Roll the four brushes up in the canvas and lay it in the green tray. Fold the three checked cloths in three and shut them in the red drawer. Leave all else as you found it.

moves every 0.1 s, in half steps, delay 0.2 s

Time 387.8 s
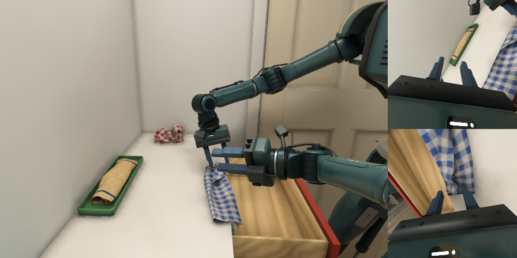C519 R520598449526597497404526510044e569532488 L511567390411519541532591528039e570530297

L538554457462480478500e509520507
L538544461466486481500e507514507
L533534471471492483500
L524524480481494488500
L513514489489496493500
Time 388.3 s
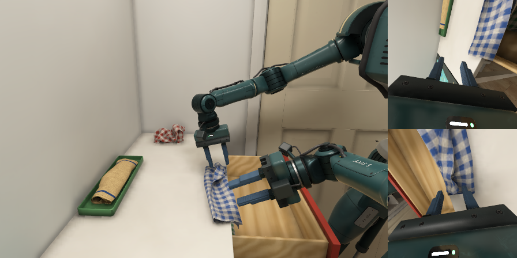C519 R520598449526597497404526510044e569532488 L522581378412545512546589502039e572535299

L506506497
hold
hold
L498498500
hold
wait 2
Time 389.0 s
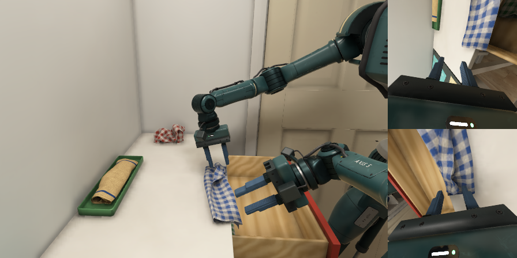C519 R520598449526597497404526510044e569532488 L524584376414550507550587496039e572536300

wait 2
R500492498500500504518
R500484496501500508500 L500500498
R503478494503500514500
R501474490502500518500 L500500500
R499480486502500522500e511494527
R500488482503500526500e512496525
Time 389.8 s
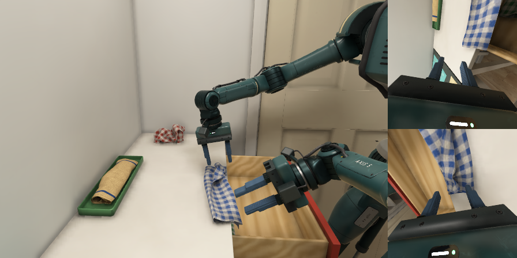C519 R520595448521598498403521511060e570532491 L524584376414550507550587496039e572536299

R500494482503500528500
R498498480503500528500
R498500480503500528500
R498500480503500528500
R498502482503500528500
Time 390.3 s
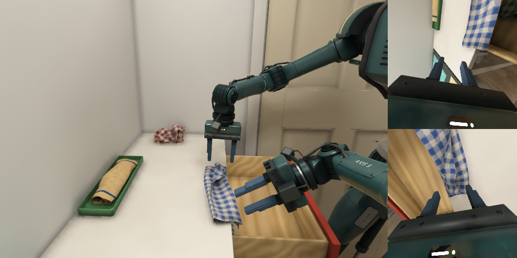C519 R520591443494600501401494511062e574532497 L524584376414550507550587496039e572536299

R498506484503500528500
R499516488503500526500
R499520492502500524500
R498518496500498518500
R498514498501498512500
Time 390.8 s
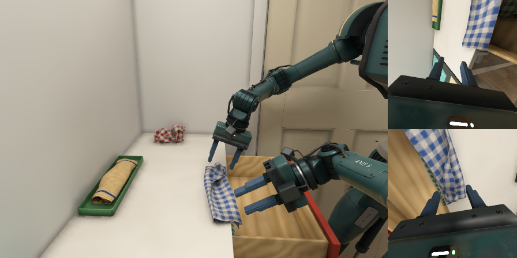C519 R520593439468595504406468511062e577535499 L524584376414550507550587496039e572536299

R500508500501500506500
hold
R500500500
hold
hold
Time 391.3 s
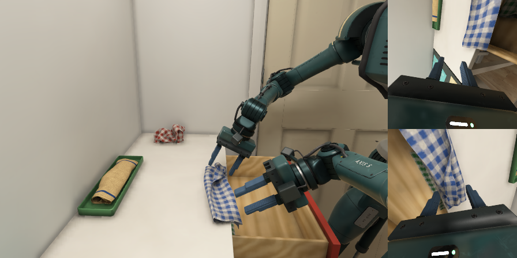C519 R520596438458591505410458510062e580538500 L524584376414550507550587496039e572536299

R496500502
R492500501
R486500503
R482500502
R478498502
R478498502500500498500
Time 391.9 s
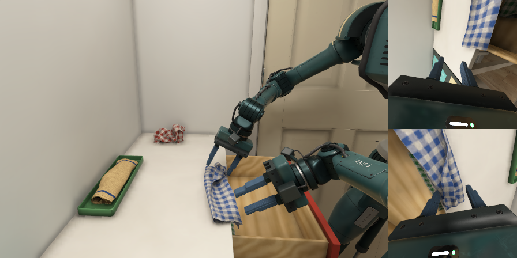C519 R517596438458591504410458510062e579537499 L524584376414550507550587496039e572536299

R478498504500500496500
R479498506499500494500
R479498506499500494500
R479498506499500494500
R479500506499500494500
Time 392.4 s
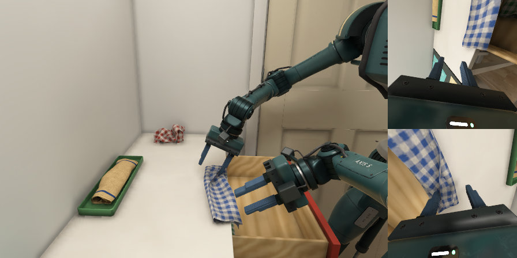C519 R511596440462592504408461510062e576536497 L524584376414550507550587496039e572536299

R479504506499500492500
R479504506499500492500
R479504506501500494500
R479504506501500494500
R479504508499500492500
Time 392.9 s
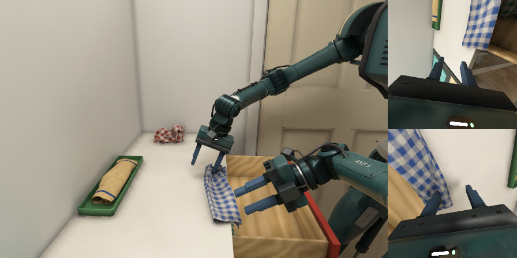C519 R505596441468595503406468510062e573534494 L524584376414550507550587496039e572536299

R479504508499500492500
R479504508499500492500
R481504506499500490500
R481502506499500490500
R481502506499500492500
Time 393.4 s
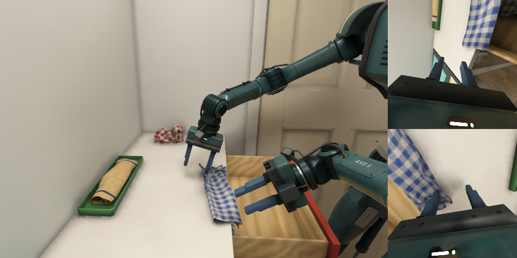C519 R499598443476597503404475510062e570533489 L524584376414550507550587496039e572536299

R483502506499500494500
R487502505500500496500
R492502503500500496500
hold
hold
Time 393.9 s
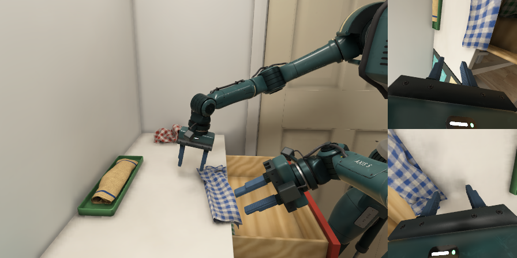C519 R495598445482598502402482510062e566531484 L524584376414550507550587496039e572536299

R500500500
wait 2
R504496502
R506490503
R512486505
R516484506
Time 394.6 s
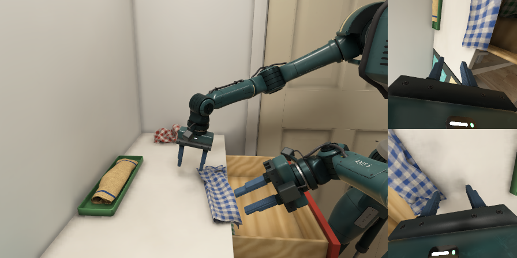C519 R495598445483599502402483510062e566531484 L524584376414550507550587496039e572536299

R523490508
R527496507
R527504507
R522512506e510502517
R512520503e505502507
